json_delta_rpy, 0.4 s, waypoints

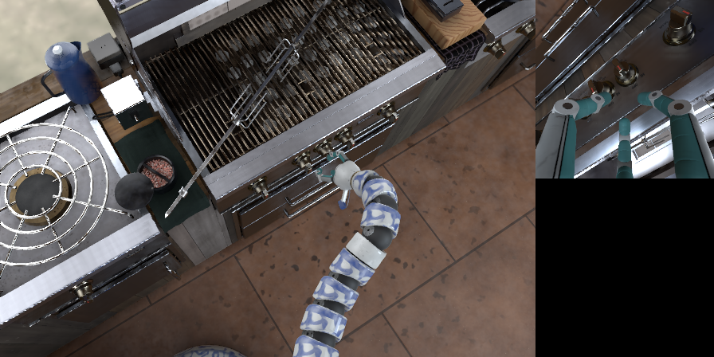R 906 -244 887, 42 54 -73, 21 73 65, 44, tips 0 -30 147, 26 15 146, -26 15 146. Camera 334 -166 2313, 32 7 -94, 23 -97 1

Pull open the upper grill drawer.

{"arm": {"position": {"x": -17.3, "y": 8.5, "z": -172.7}, "rotation": {"roll": 1.4, "pitch": 11.7, "yaw": -19.6}, "thumb": {"thumb_x": 0.0, "thumb_y": 0.0, "thumb_z": 0.1}, "index": {"index_x": 0.7, "index_y": 0.4, "index_z": 0.7}, "middle": {"middle_x": -0.7, "middle_y": 0.5, "middle_z": 0.7}}}
